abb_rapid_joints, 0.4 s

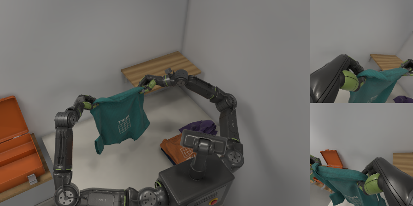R joints 105 33 -68 90 95 -54 71, 523 25 457, -8 81 -57, 98 17 9, 0, tips 15 41 122, 16 57 124, 7 45 62, -10 43 56, -22 42 51. L joints 116 67 -75 88 118 -63 48, 501 260 483, 10 -81 -57, -99 -5 -11, 0, tips 17 -44 122, 21 -59 125, 4 -58 125, -12 -53 122, -27 -54 109. Torso joints 363. Base. Camera -451 496 1429, 62 -36 -70, -46 -89 5
T_ROB_R: MoveAbsJ [104.8,33.0,-67.7,89.8,95.0,-53.8,71.2], vmax, fine, tool0;
T_ROB_R: g_MoveTo 0.0;
T_ROB_R: Set_thumb [14.7,41.4,122.4];
T_ROB_R: Set_index [16.0,56.9,124.4];
T_ROB_R: Set_middle [6.6,45.4,62.4];
T_ROB_R: Set_ring [-9.8,42.5,55.8];
T_ROB_R: Set_little [-21.9,41.9,51.2];
T_ROB_L: MoveAbsJ [115.8,67.2,-75.1,88.4,117.6,-63.4,48.0], vmax, fine, tool0;
T_ROB_L: g_MoveTo 0.0;
T_ROB_L: Set_thumb [16.9,-43.6,122.0];
T_ROB_L: Set_index [21.2,-58.9,125.2];
T_ROB_L: Set_middle [3.7,-57.6,125.2];
T_ROB_L: Set_ring [-12.3,-53.0,121.9];
T_ROB_L: Set_little [-27.3,-54.3,109.4];
Set_torso [363.0];
Set_base [0.0,0.0,0.0];

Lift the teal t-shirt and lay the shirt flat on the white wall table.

T_ROB_R: Set_thumb [16.6,55.5,116.5];
T_ROB_R: Set_index [18.9,41.1,117.9];
T_ROB_R: Set_middle [6.5,44.6,63.1];
T_ROB_R: Set_ring [-9.9,42.1,56.1];
T_ROB_R: Set_little [-21.4,41.4,51.4];
T_ROB_L: g_MoveTo 0.3;
T_ROB_L: Set_thumb [16.8,-55.6,116.9];
T_ROB_L: Set_index [20.5,-48.1,121.2];
T_ROB_L: Set_middle [4.0,-52.8,123.1];
T_ROB_L: Set_ring [-12.3,-52.8,121.8];
T_ROB_L: Set_little [-27.2,-54.8,109.5];
Set_base [0.0,0.1,0.0];
